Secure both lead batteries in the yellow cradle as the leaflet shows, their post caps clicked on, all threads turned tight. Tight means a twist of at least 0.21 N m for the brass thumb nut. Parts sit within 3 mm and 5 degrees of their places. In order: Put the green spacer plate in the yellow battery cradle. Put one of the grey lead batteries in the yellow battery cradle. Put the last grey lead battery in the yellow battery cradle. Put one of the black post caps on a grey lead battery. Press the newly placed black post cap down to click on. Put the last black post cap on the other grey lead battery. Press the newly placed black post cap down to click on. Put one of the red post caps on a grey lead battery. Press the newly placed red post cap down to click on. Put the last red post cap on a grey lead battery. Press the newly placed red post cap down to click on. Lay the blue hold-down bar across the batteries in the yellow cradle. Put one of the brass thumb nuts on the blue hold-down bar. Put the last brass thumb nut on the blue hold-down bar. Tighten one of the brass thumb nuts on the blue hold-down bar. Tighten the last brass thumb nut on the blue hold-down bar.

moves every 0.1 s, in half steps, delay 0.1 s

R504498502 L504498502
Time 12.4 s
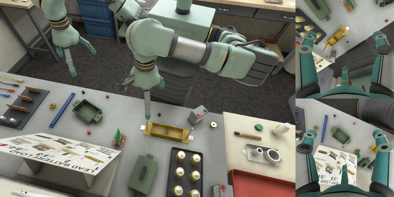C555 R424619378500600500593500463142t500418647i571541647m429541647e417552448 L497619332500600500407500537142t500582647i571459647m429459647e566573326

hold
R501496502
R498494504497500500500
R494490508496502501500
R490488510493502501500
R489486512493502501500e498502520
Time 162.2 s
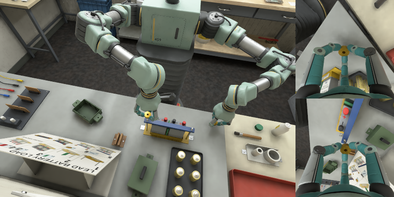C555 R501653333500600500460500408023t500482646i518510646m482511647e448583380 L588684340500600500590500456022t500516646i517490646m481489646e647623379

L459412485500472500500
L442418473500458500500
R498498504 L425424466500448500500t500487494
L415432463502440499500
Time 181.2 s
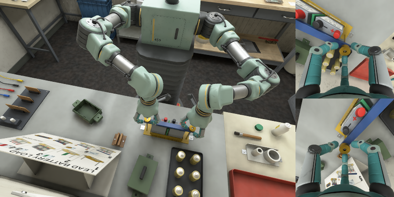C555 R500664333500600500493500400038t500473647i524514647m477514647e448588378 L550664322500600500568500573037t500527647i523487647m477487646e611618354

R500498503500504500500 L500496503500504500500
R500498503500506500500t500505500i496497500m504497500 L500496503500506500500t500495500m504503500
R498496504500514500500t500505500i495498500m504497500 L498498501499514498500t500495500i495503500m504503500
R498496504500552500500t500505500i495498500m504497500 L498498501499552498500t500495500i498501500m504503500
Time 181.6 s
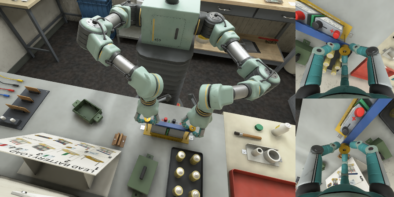C555 R500664333500600501489501401027t500479647i519511647m481511647e448588378 L550664322500600500572500570027t500521647i519489647m481489647e611618354

R498498504498596501500t500500499i495498500m505497500 L497498503500596500500t500500499i499500500m504502500
R500498503498624501500t500505497i493496496m507496496 L498498501500624500500t500496498i495503497m504501498
R500498503500632500500t500511495i486492492m513491492 L498498501500632500500t500490496i488508494m511505495
R500498503499634498500t500516493i481489488m518488488 L500498503500634500500t500487495i485510492m514507492
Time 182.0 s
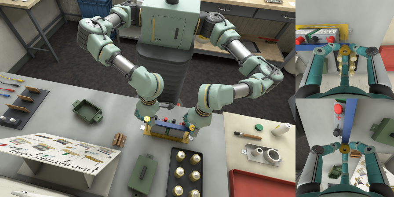C555 R500664333499600501428500431024t500480646i517510646m483511647e448589378 L550664322500600500600500508024t500521647i518490647m483490646e612613354

R498498504499634498500m517487489 L500496503500634500500t500487495i484509492m514508493
R498496504498634501500i483490490 L497496503500634500500t500486494i483510491m515509491
R500496503500634500500 L497496503500634500500t500485493i481511490m517510490
R500496503498636501500e499520496 L497496503500634500500i481512489m518511490
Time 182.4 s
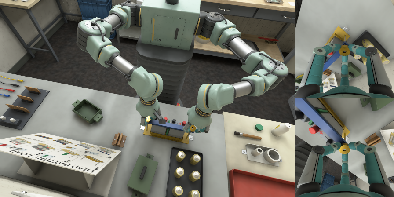C555 R500664333500600500400500499023t500481646i517510646m484511646e447590378 L550664322500600500578500438023t500519646i517490647m483490646e612609354

R500496503498634501500 L497496503498634501500
R500496503498634501500 L497496503498634501500t500485493
R500496503499634498500 L500496503500634500500
R498496504499634498500 L498496504500634500500
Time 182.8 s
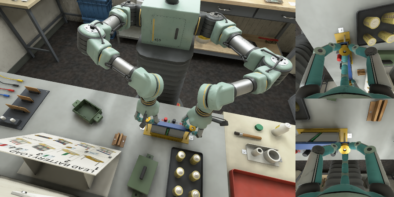C555 R500664333499600500434499575023t500481646i517510646m484511646e447593377 L550664322500600500504500400023t500519646i517490646m483490646e612604355

R498496504500634500500i483489490m516486490 L497496503500634500500
R500496503500634500500 L497496503500634500500
R500496503498636501500 L498496504500636500500
R497496503498634501500 L498496504500636500500
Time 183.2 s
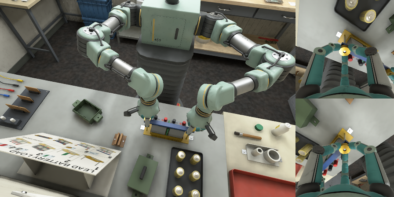C555 R500664333500600500525500597023t500481646i517510646m484511646e445596377 L550664322500600500420500440023t500519646i517490646m483491646e612599355

R497496503500634500500 L498496504500634500500
R497496503500634500500 L500496503500634500500
R498496504500636500500 L500496503500634500500
R498496504500634500500m515485490 L500496503500634500500
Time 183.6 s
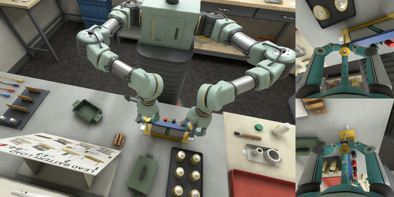C555 R500664333500600500584500554023t500481646i517510646m484511646e445598377 L550664322500600500401500512023t500519646i517490646m483491646e611596355

R498496504500634500500 L500496503500634500500
R498496504500634500500 L500496503500634500500
R498496504498634501500 L500496503500634500500
R497496503498634501500 L500496503498634501500
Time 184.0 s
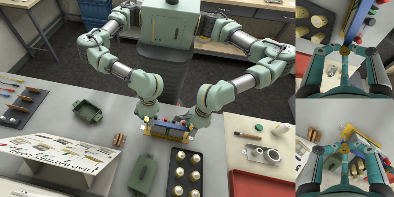C555 R500664333500600500596500471023t500481646i516510646m483510646e445601376 L550664322500600500444500583023t500519646i517490646m483491646e611593356

R498496504500626500500 L500496503498626501500
R498496504499588498500 L500496503499586498500
L498496501499542498500
R498496504500510500500
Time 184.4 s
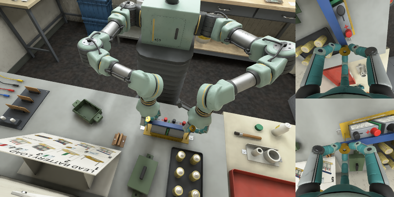C555 R500664333500600500555500417023t500481646i516510646m483510646e444605376 L550664322500600500510500600023t500519646i517490646m483491646e610591356

hold
Li482511490m519510489
Rt500511495i488491493m512489493 L500496503500498500500t500488495i486508493m515508492
R498496504500496500500t500504499i496497498m504496498 L500496503500496500500t500496498i495503498m505503498
R498496504500494500500t500499500i501500500m499500500 L500496503500494500500t500501500i501500500m499500500
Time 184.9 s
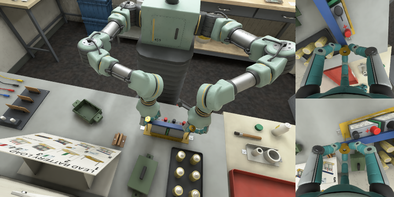C555 R500664333500600500554501416023t500481646i517510646m483510646e444605376 L550664322500600500512500599023t500520647i517490647m483491646e610591356

R498496504500492500500t500498500i502501500m498501500 L498496501500492500500t500502500i502499500m498499500
R498498504499486498500t500497500i503501500m497501500 L500496503500486500500t500503500i502498500m497499500
R500498503499448498500t500496500i503502500m497502500 L498496504500448500500t500504500i503498500m496498500
R498498501500404500500t500495500i504502500m496502500 L498498504500404500500t500505500i504497500m496497500
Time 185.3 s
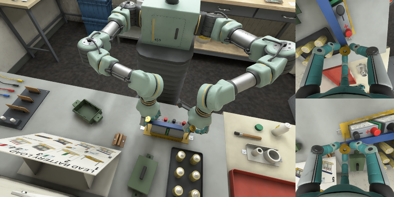C555 R500664333500600500560500420029t500478646i519512646m480512647e444605376 L550664322500600500504500600029t500523647i520489647m481490647e610591356

R500496503500376500500 L498498504500376500500t500503500
R500498503500368500500 L500498503499368498500m498498500
R498498504500366500500 L500498503499366498500
R497496503500366500500i501500500 L497498503500366500500
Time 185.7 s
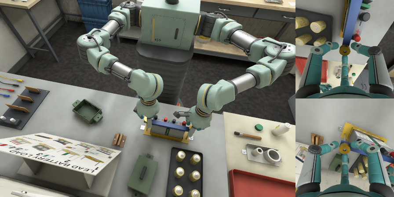C555 R500664333500600500599500484037t500474646i522514646m477514647e445600376 L550664322500600500433500575037t500527647i523487647m477487647e611593356

R498496504500366500500 L497496503500366500500
R500496503500366500500 L500496503500366500500
R500498503500366500500 L500496503500366500500
R500498503500366500500 L500498503498366501500
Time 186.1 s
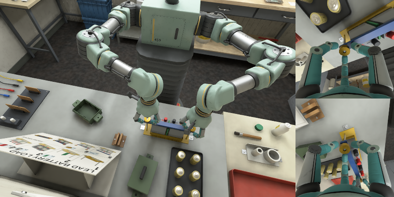C555 R500664333500600500583500556037t500473646i523514646m477514647e445597377 L550664322500600500400500509038t500527647i523487647m477487647e611596355

R500498503500366500500 L500498503499366498500
R498498504500366500500 L500498503500366500500e498530494
R497496503500366500500e504496499 L498496504500366500500
R497496503500366500500 L498498504500364500500
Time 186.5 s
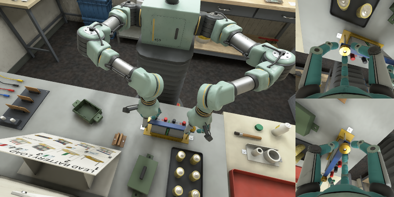C555 R500664333500600500501500600038t500473646i523514646m477514647e446594377 L550664322500600500436500423038t500527647i523487647m477487647e612601355

R500498503500366500500 L498498504500366500500
R500498503500364500500 L498498501500366500500
R498498504500366500500 L500498503500366500500
R497496503500366500500 L498496504500366500500
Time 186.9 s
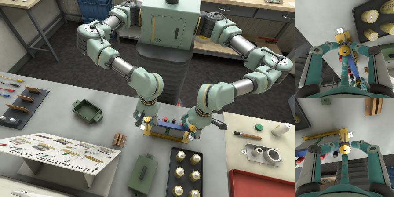C555 R500664333500600500432500573038t500473646i523514646m477514647e447593377 L550664322500600500507500400038t500527647i523487647m477487647e613604355

R498496504500366500500 L498496504500366500500
R498498504500366500500 L497496503500366500500
R500498503502366499500 L498498501500366500500
R497498503501366502500 L497498503500366500500
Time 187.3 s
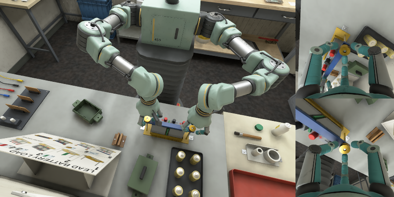C555 R500664333500600500401500485038t500473646i523514646m477514647e447590378 L550664322500600500586500449038t500527647i523487647m477487647e612610354

R498496501500366500500 L498498504500366500500
R500496503500366500500 L498498504500366500500
R500498503502366499500 L500496503500366500500
R498498504500372500500 L500496503500374500500
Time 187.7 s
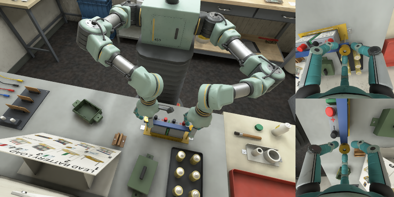C555 R500664333500600500438500422038t500473646i523514646m477514647e448589378 L550664322500600499598500522038t500527647i523487647m477487647e612614354

R498498504500412500500 L500498503500414500500
L498498504500460500500
hold
hold
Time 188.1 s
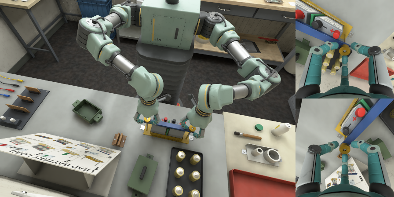C555 R500664333500600500493500400038t500473646i523514646m477514647e448588378 L550664322500600499568500573038t500527647i523487647m477487647e611618354

L498496501500500500500
hold
hold
R500498503500502500500t500504500i497498500m504498500 L498498504500502500500t500495500i495503500m504502500
R500498503500504500500i496497500m504497500 L498498504500506500500t500494500
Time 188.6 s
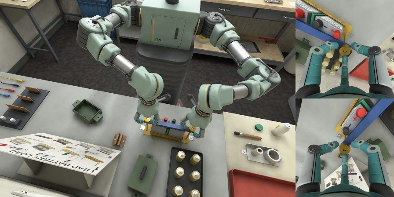C555 R500664333500600500493500400038t500473646i523514646m477514647e448588378 L550664322500600500568500573038t500527647i523487647m477487647e611618354

R498498504500506500500t500505500m504497500 L500498503500506500500i495503500m504503500
R497496503500514500500t500505500i496498500m504497500 L500496503500514500500t500494500i495503500m504503500
R497496503500552500500t500504500i496498500m504497500 L500496503500552500500t500499500i495503500m504503500
R498498501499594498500t500505500i499500500m505497500 L498496501499596498500i499501499m505502500
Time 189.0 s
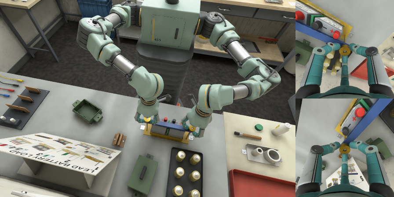C555 R500664333499600500489500401028t500479646i520511647m481511647e448588378 L550664322500600500571500570027t500521647i519489647m481489647e611617354

R500498503499624498500t500503499i495497498m505497498 L498498501499624498500t500495498i495503497m505502498
R500498503500632500500t500509496i489494495m511493494 L498498501500632500500t500488495i488507493m511505494
R500500503500634500500t500514493i483490491m517489490 L500498503500634500500t500482492i481512490m517508490
R500498503498634501500t500513493i485491491m515489490 L498496504500634500500t500487494i486510493m514505493
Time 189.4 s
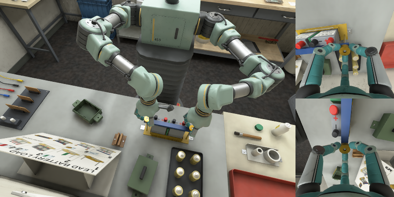C555 R500664333500600500428500430024t500480647i518510647m483511647e448589378 L550664322500600500600500509024t500520647i517489647m482491647e612613354

R500498503498634501500t500511495i488492493m513490492 L498496504500634500500t500487494i485512491m515506492
R500498503500634500500t500512494i486491492m514489491 L497496503500634500500t500489495i487511493m513505494
R500496503499634498500t500514493i485490491m516488490e496522495 L498496504500634500500t500488495i486512492m515506493
R500496503497634500500i484490491m517487489 L498496504500634500500t500486494i484513491m516506492
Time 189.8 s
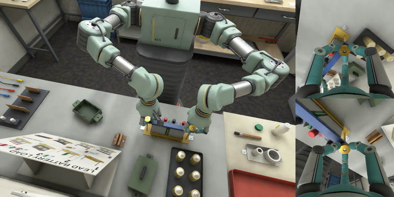C555 R500664333500600501402500519023t500481646i517510646m484511646e447591377 L550664322500600500564500423023t500519647i517489647m483492646e612606355

R500496503498634501500 L498496504500634500500t500485493i482514490m518507491
R500496503500636500500 L500496503500634500500t500486494i484513491m516506492
R498496501500636500500 L500496503500634500500t500485493i482514490m518507491
R497496503500634500500 L500496503500634500500t500484493i482514489m519508490
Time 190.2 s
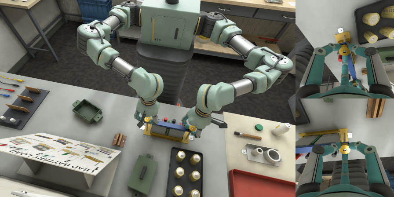C555 R500664333500600500451500587023t500481646i517510646m484511646e446594377 L550664322500600500483500401022t500519647i517490647m483492646e612602355

R497496503498634501500 L500496503500634500500
R497496503498634501500m516486490 L500496503500634500500t500484492
R498496504498634501500 L500496503498634501500m519507490
R497496503500634500500 L500496503500634500500
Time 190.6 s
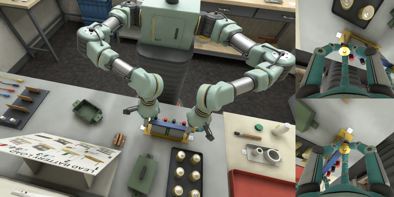C555 R500664333499600500534500594023t500481646i517510646m484510646e446596377 L550664322500600500414500449022t500519647i517490647m483492646e611598355

R498496504500634500500 L501496502500634500500
R497498503500634500500 L498496501500634500500
R498496504498634501500 L498496501500634500500
R498496504500634500500 L498496501500634500500i482515489
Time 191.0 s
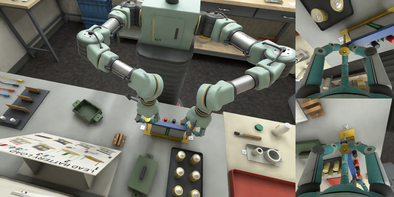C555 R500664333500600500593500536023t500481646i516510646m483510646e445599376 L550664322500600500405500532022t500519646i517489647m483491646e611594356

R498496504500634500500i485489491 L498496501500634500500
R497496503499634498500 L498496501500634500500
R498498504498636501500 L498496501500634500500
R498496504500628500500 L498496501500626500500
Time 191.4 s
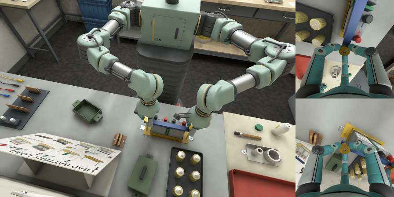C555 R500664333500600500593500462023t500481646i517510646m483510646e445602376 L550664322500600500452500588022t500519647i517490647m483491646e610592356

R498496504500586500500 L498496501500586500500
R498496504500540500500
L497496503498510501500
Ri485488491m516486489
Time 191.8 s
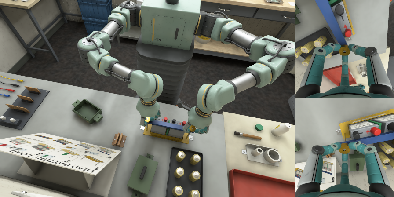C555 R500664333500600500555500416023t500481646i517510646m483510646e444605376 L550664322500600500510500600022t500519647i517490647m483491646e610591356

Li482516488m520506490
Rt500511495i489491494m512489493 Lt500488495i486512492m515505493
R498496504500498500500t500504498i496497498m504496498 L497496503499498498500t500496498i495504498m505502498
R498496504500496500500t500499500i500501500m499500500 L497496503499494498500t500501500i500499500m499500500
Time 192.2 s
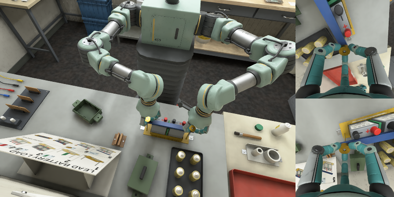C555 R500664333499600500555501416023t500480646i517510646m483510646e444605376 L550664322499600500510500599023t500519647i517490647m483491646e610591356

R498496504500494500500t500498500i502501500m498501500 L497496503t500502500i502499500m498499500
R498498504499486498500t500497500i503501500m498501500 L497496503500484500500t500502500i503498500m497498500
R498498504499448498500t500496500i504501500m497502500 L497496503500448500500t500503500i503498500m497498500
R498498504500404500500t500496500i504502500m496502500 L497498503500404500500t500505499i505497500m495496500
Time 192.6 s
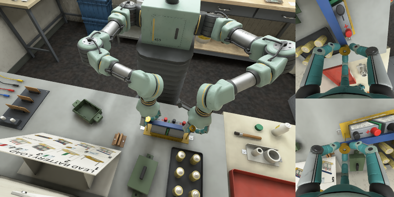C555 R500664333500600500560500420029t500477646i519511646m481511647e444604376 L550664322500600499503501600029t500523647i520489647m480490646e610591356

R498496501500376500500t500497500 L500498503500376500500m497497500
R500498503500368500500 L500498503500368500500
R500498503500366500500t500499500 L500496503500366500500i501500499
R500498503500366500500 L500498503500366500500
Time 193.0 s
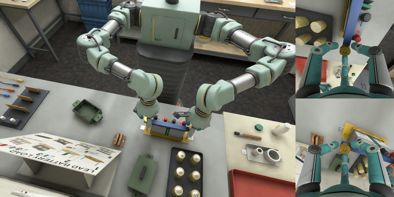C555 R500664333500600500599500485036t500474646i523513646m477513647e445600376 L550664322500600500433500574038t500527646i524486647m477487646e610593356

R500496503500366500500i501500500 L500496503500366500500
R498496504500366500500 L500498503500366500500
R498498504500366500500 L498498504500366500500
R498498501500366500500 L498498504500366500500e498528494
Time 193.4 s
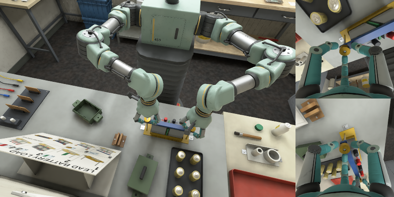C555 R500664333500600500576500565037t500473646i523513646m477513647e445596377 L550664322500600500400500497038t500527646i524487646m477487646e611596355

R498498501500366500500 L498496504500366500500
R500496503500366500500 L500496503499366498500
R498496504500368500500 L500498503499368498500
R498496504500366500500 L500498503499368498500
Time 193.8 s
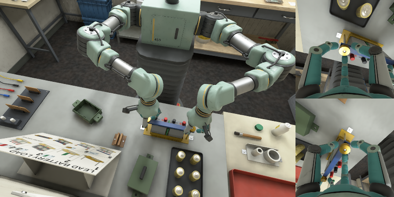C555 R500664333500600500500500600037t500473646i523513646m477513647e446593377 L550664322500600500437500422038t500527646i524487646m477487646e612601355

R498498504500366500500 L498498504500366500500
R500498503500366500500 L497496503498366501500
R500498503500368500500 L497496503500366500500
R497498503500368500500 L500498503500368500500
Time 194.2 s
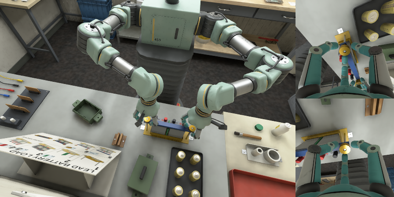C555 R500664333500600500424500565037t500473646i523513646m477513647e447591377 L550664322500600500517500402038t500527646i524487646m477487646e612605355

R497496503500366500500 L500498503500366500500
R498498504500366500500 L500498503500366500500
R500496503500366500500 L497496503500366500500
R500498503502366499500 L497496503500368500500
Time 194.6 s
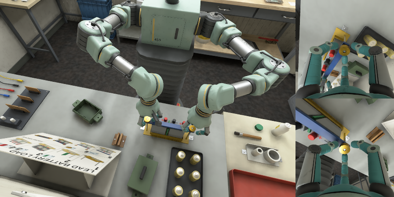C555 R500664333500600500400500496037t500473646i523513646m477513647e447590378 L550664322500600500580500440038t500527646i524487646m477487646e613608355

R498496504500366500500 L497498503500368500500
R497498503500366500500 L498498504500366500500
R498498504500366500500 L498498504500366500500
R500498503500374500500 L498496504500374500500
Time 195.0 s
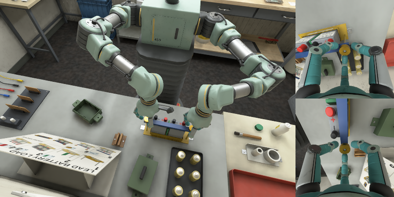C555 R500664333500600500438500422037t500473646i523513646m477513647e448588378 L550664322500600500598500521038t500527646i524487646m477487646e612613354

R500498503500414500500 L500496503500414500500
R497496503500460500500
hold
hold
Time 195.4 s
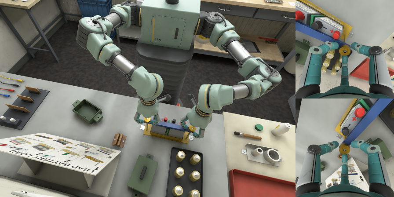C555 R500664333500600500492500400037t500473646i523513646m477513647e448587378 L550664322500600500569500572038t500527646i524487646m477487646e612617354

R500498503500500500500
hold
hold
R498498504500502500500t500503500i497499500m504498500 Lt500497500i497501500m503502500
